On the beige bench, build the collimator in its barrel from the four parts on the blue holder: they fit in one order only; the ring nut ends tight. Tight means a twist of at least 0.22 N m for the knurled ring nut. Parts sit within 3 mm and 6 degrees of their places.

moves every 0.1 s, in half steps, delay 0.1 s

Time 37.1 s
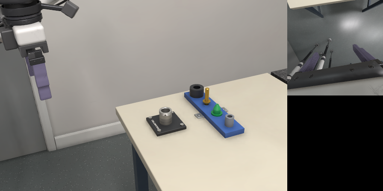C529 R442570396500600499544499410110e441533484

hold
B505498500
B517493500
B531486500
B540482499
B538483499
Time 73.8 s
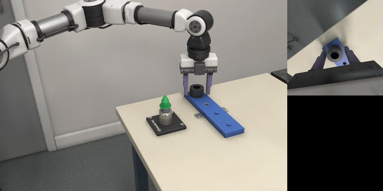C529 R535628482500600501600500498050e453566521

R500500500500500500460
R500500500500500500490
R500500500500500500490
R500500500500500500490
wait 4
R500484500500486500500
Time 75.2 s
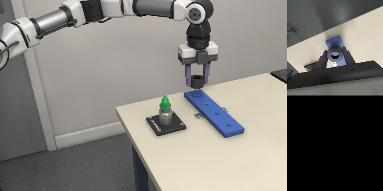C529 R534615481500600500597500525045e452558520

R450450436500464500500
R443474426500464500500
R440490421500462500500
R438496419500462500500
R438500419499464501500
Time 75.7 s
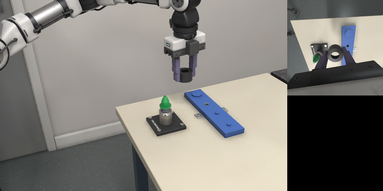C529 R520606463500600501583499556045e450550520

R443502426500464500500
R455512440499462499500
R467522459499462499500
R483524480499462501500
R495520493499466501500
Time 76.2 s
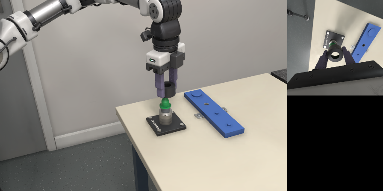C529 R507609447500600500559500580045e450547518

R501510499500478500500
hold
R500500500
hold
hold
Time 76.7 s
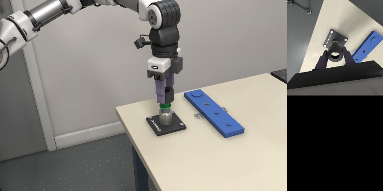C529 R507611447500600500548500588045e450547517

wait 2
R499502501
R499506501
R499510501
R499512499
R499512499
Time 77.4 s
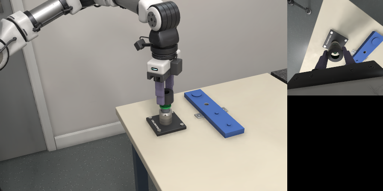C529 R507613447500600500548500588045e450548518

R500510500
R500510500
R500512500
R500514500
R500512500
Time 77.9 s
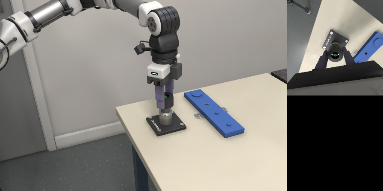C529 R507616447500600500548500588045e451549518

R500510500
R500510500
R500512500
R500512500
R500512500
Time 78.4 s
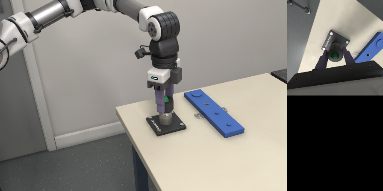C529 R507618447500600500548500587045e451550518

R500512500
R500512500
R500510500
R500500500
hold
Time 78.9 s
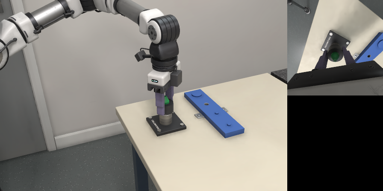C529 R507620447500600500548500588045e452551518

hold
hold
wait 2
R500500497500520500500
R500500497500542500500
R500500497500570500500
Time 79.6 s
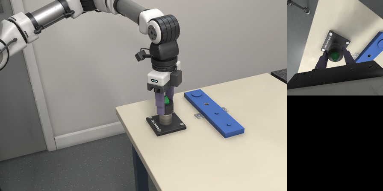C529 R507620447500600500553500585045e452552518

R500500500499590501500
R499500499499602501500
R499500499499604501500
R500500497499604501500
R499500499500604503500
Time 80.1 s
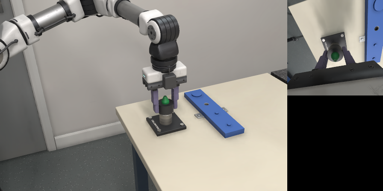C529 R507620447501600500599499514045e452557520

R499500499500604503500
R499500499500604503500
R499500499500604503500
R497500497501604501500
R497500497501604501500
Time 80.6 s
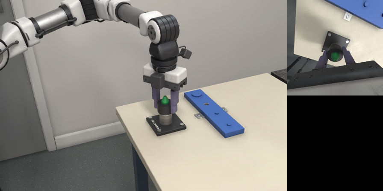C529 R507620447501600500569499428045e453561520

R496500499501604501500
R497500500503604503500
R497500500503604503500
R497500500503604503500
R497498500503600503500
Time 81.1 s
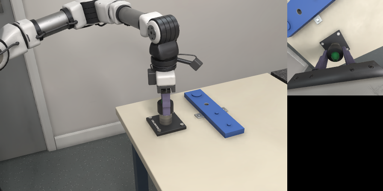C529 R507620447501600499492499400045e453564521

R497498500501582501500
R497500500501558501510
R497500500501532501509
R497498500501508501500
R497498500501482501500
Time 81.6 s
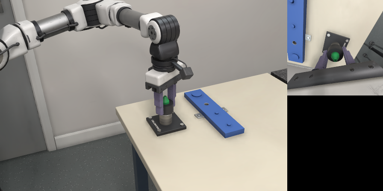C529 R507620447500600499434500425050e453566520

R500500500501458499500
R501500501501426499500
R500500503500400500500
R500500500500388500500
R500500500499386499500
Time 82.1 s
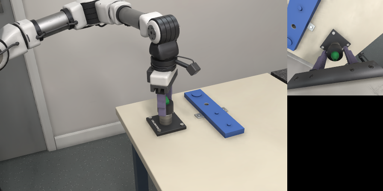C529 R507620447500600500488500401054e453563520

R500500500499386499500
R500500500500386500500e500490497
R500500500500386500500
R500500500501386499500
R500500500500386497500
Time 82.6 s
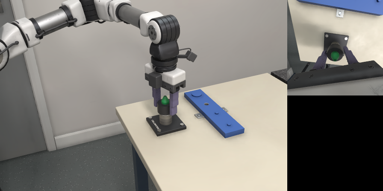C529 R507620447500600500573500431054e453560520

R500500500499386499500
R499500501500386500500
R500500500500386500500
R500500497499386499500
R500500500500386497500
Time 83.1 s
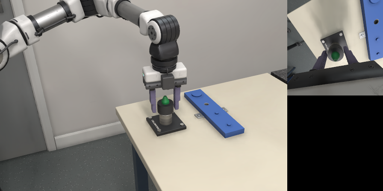C529 R507620447500600500592500538054e452554519

R500500500500386500500
R500498500500386500500
R500500500501386499500
R500500500501386499500
R500500500499386499500e496482496
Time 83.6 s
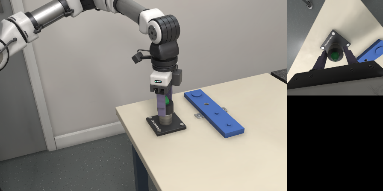C529 R507620447500600500524500597054e451549517

R500500500499386499500e499504504
R500500500500386497500e502510504
R500500500501386499500
R500500500500386500500e500500500
R500500500500390500500e501508501
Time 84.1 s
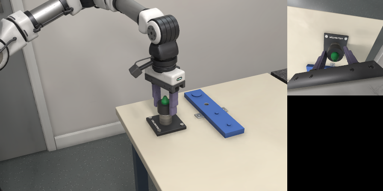C529 R507620447500600500422500562054e451547517

R500500500500412500500
R500498500500440500460
R500498500500470500460
R500502500500494500460
R500502500500518500500
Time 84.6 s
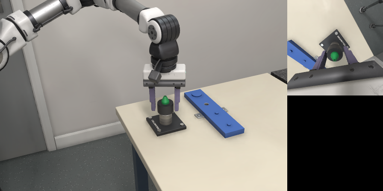C529 R507620447500600500400500509054e451547517

R500500500500542500500
R499498499500574500460
R499498499500600500490
R499498499500612503490
R499498499500614503490
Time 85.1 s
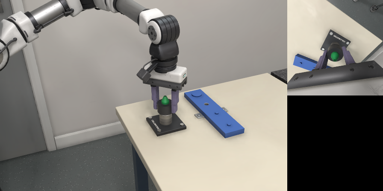C529 R507620447500600500423500563045e451551518

R499498499501614501500
R497498500501616501500
R497498500500616503500
R497498500500614503500
R499498499501614501500
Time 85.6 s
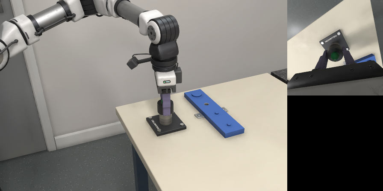C529 R507620447501600500505500600045e452556520

R499498499501616501500
R499498499501616501500
R497498500501614501500
R497498500501614501500
R497498500501616501500
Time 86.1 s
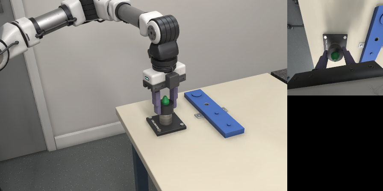C529 R507620447501600499589500546045e452560520

R499498499501616501500
R499498499503614500500e507516495
R500498500503614500500
R497498500501616501500
R499498501501616501500
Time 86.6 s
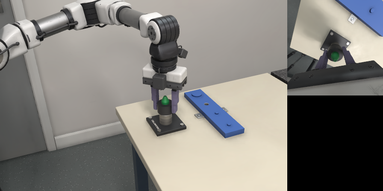C529 R507620447500600499585499447045e453565521

R497498500501614501500
R499498499501614501500
R499496499501614501500
R499496501501614501500
R499496501501610501500
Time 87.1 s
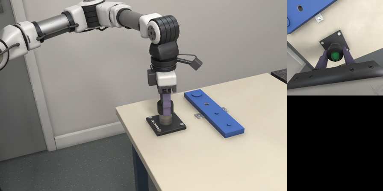C529 R507621447500600499487499401045e453568521

R499496501503588500500
R499496499503560500500
R499496499503532500500
hold
hold
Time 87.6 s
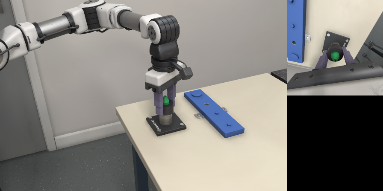C529 R507621447500600499434499425045e454569521

hold
R499496501503500500510
R499496501503496500500
R499496501503480500500e501502499
R499496499503458500500
R499498499501426499500
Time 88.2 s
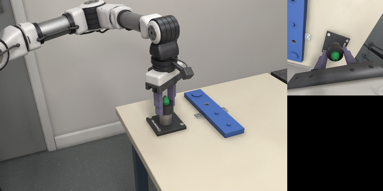C529 R507620447500600500445500417055e454569520

R500500500500400500500
R501500501500388500500
R501500501500388500500
R500500500501388499500
R500500500500388500500
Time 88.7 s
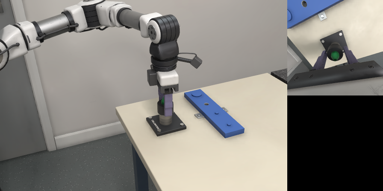C529 R507620447500600500528500404055e454567520

R499500499499388499500
R500500500499386499500
R500500500501386499500
R500500500500388500500e499496501
R500500500499388499500
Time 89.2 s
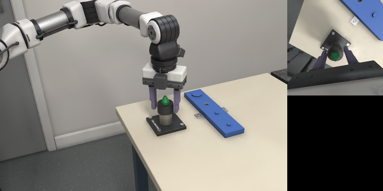C529 R507620447500600500599500484055e453563520

R500500500499388499500
R500500500500388500500
R500500500500388500500
R500500500501386499500
R500500500501386499500
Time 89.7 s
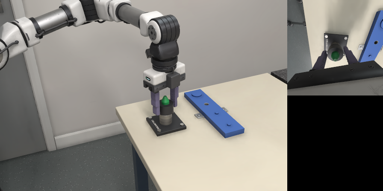C529 R507620447500600500564500576055e453559520

R500498500499388499500
R500500500499388499500
R500500500500388500500
R500500500500388500500
R500500500501388499500
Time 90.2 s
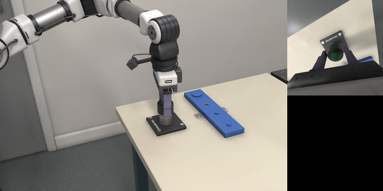C529 R507620447500600500468500595055e452554519

R500500500501388499500
R499500499499388499500
R500500500499386499500
R500500500500386500500
R500500500500392500500e497480492
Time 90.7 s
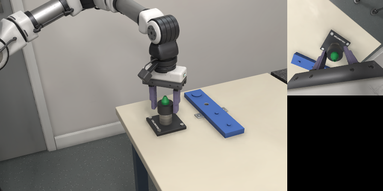C529 R507620447500600500402500521055e451548517

R500500500500414500500
R500500500500442500460
R500498500500470500460
R500498500500492500460
R500500500500518500500
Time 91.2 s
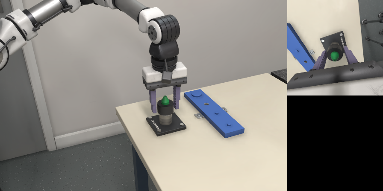C529 R507620447500600500403500475055e450545516

R500500500500542500460
R499500499500574500490
R499500499500600500490
R499500499501612501490
R499500499501614501500
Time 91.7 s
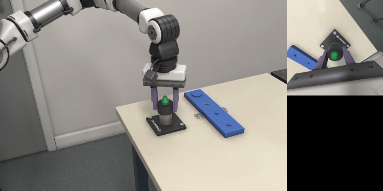C529 R507620447501600500409501542045e451549518

R499500499500614503500
R499500499500614503500
R499500499500614503500
R499500499500614503500e506530505
R497500500501614501500
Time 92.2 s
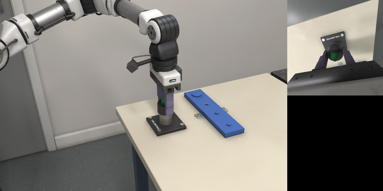C529 R507620447501600500479501598045e452554519

R497500500501614501500
R499500499501614501500
R499500499501616501500
R499500499501616501500
R497500500501614501500
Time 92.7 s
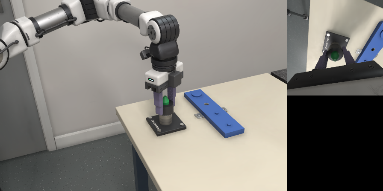C529 R507620447500600499580500561045e453560520

R497500500501614501500
R497500500501614501500
R499500499501614501500
R499500499501614501500
R499500499501614501500
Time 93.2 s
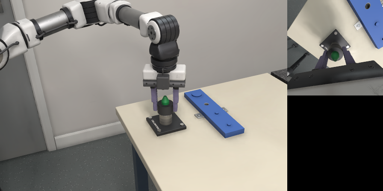C529 R507620447501600500596499473045e453563520

R499500501501614501500e503518500
R499498501501616501500
R499498501501614501500
R499498499501612501500
R499498499503612503500
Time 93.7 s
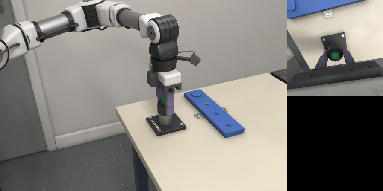C529 R507620447501600499527499404045e453567521

R500498500503614503500
R499498501501610501500
R499498501501586501500
R500498500501560501500
R499498499501532499500
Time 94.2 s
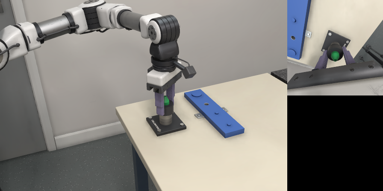C529 R507620447500600500437500422045e454569520

hold
hold
R500498500500500500510
R500498500500496500509
R500498500500480500500
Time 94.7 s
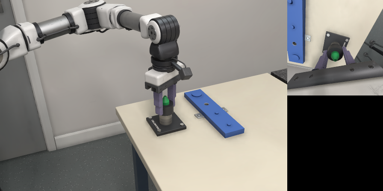C529 R507620447500600499433500425045e454569521

R500500500500458500500
R500500500501430499500e500502500
R500500500501408499500
R500500500500396500500
R500500500500394500500
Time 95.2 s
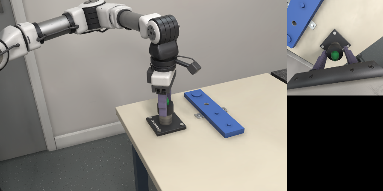C529 R507620447500600500494500400054e454568520

R500500500500394500500
R500500500499394499500
R500500500499394499500
R499500501500394500500
R500500500500394500500
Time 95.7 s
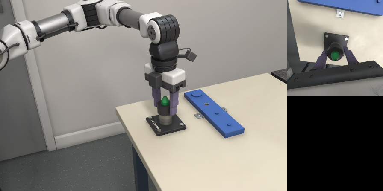C529 R507620447500600500579500439054e453565520

R500500500500396500500
R500500500500396497500
R500500500500394497500
R500500500500394500500
R500500500500394500500
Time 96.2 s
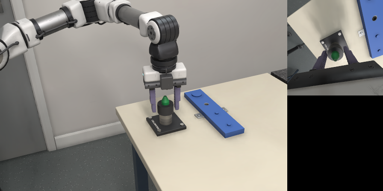C529 R507620447500600500596500530054e453561520

R500500500500394500500e500490497
R499500499499394499500
R500500500499394499500
R500500500501394499500
R500500500501396499500
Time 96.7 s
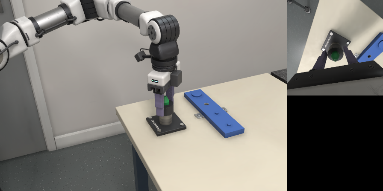C529 R507620447500600500530500595054e452558520

R500500500500396500500
R500500500499394499500e497488500
R500498500500394497500
R500500500501394499500
R500500500500394500500
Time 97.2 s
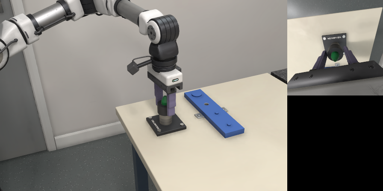C529 R507620447501600500447500585054e452554519

R500500500500394500500
R500500500500398500500
R500500500500418500500
R500500500499444499460
R500500500500470500460
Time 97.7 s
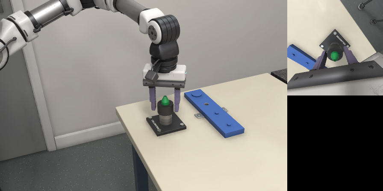C529 R507620447500600500401500515054e451549517

R500498500500492500460
R500498500500518500500
R500500500500542500460
R499500499500570500490
R499500499500592500490
